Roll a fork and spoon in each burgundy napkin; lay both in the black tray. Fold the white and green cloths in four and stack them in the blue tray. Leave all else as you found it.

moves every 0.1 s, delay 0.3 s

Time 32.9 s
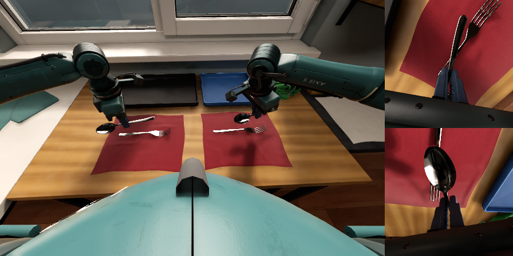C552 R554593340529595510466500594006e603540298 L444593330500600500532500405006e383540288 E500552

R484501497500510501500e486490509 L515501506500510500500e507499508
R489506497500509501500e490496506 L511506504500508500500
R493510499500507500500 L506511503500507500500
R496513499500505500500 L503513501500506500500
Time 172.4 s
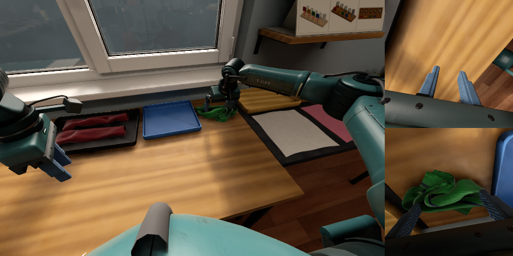C543 R529597389493594533402499480110e585540317 L424575296500600500552500415035e369541250 E489543

R500506500
R500506500
R500505500
R500505500
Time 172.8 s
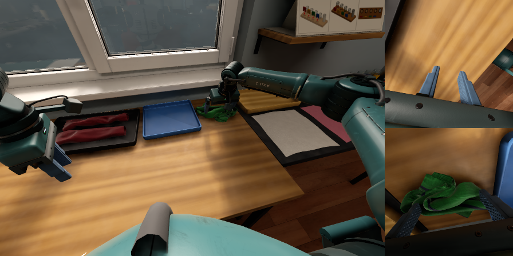C543 R529600389493594533402499480110e585541317 L424575296500600500552500415035e369541250 E489543

R500505500
R500506500
R500506500
R500506500
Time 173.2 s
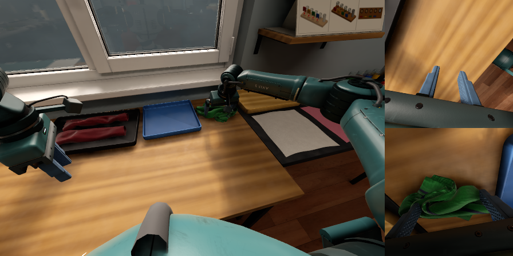C543 R529602389493594533402499480110e585542317 L424575296500600500552500415035e369541250 E489543

R500506500
R500505500
R500504500
R500503500
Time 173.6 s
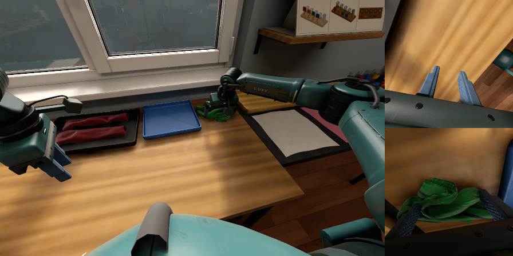C543 R529604389493594533402500480110e585543317 L424575296500600500552500415035e369541250 E489543

R500502500
hold
R500501500
hold
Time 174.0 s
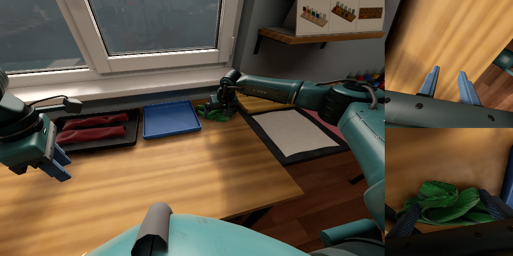C543 R529606389493594533402500480110e585544317 L424575296500600500552500415035e369541250 E489543

hold
R500493499
R501486498499500499500
R502482498498500499500
R501482497498500500500
R501482498498500500500
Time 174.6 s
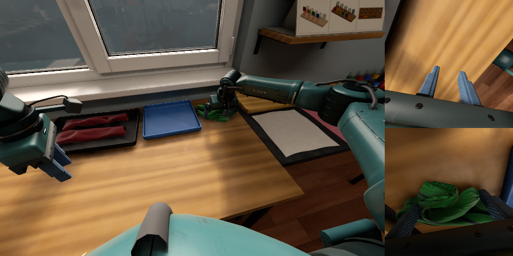C543 R529604388493594533402500480110e585543317 L424575296500600500552500415035e368541250 E489543

R501484498
R501491499
hold
hold
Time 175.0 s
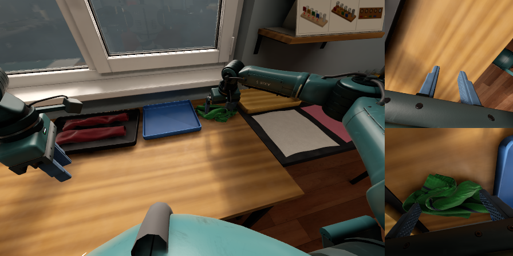C543 R530596387494595530402500480110e586539317 L424575296500600500552500415035e368541250 E489543

R502501499498500500460
R505502497497500499460
R507502495496500499460
R509503494495500499460
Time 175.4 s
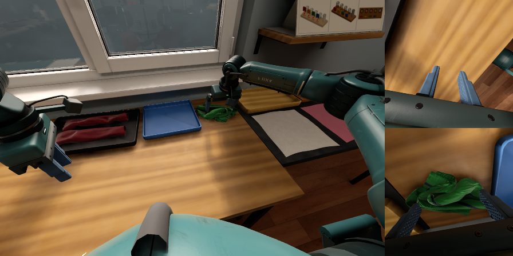C543 R530594387494595530402500480110e586539317 L424575296500600500552500415035e369541250 E489543

R510503494495500499460
R511503494495500499460
R511502495494500499463
R510502495494500499500
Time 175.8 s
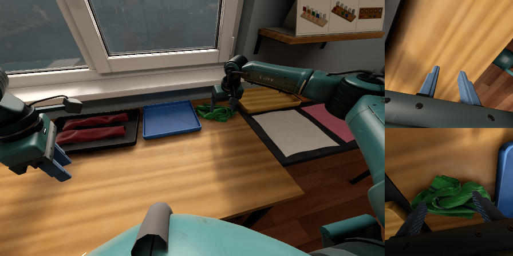C543 R533596385495597524402500480076e587539316 L424575296500600500552500415035e369541250 E489543

R507502495496500499500e501496500
R507502496497501499500
hold
hold
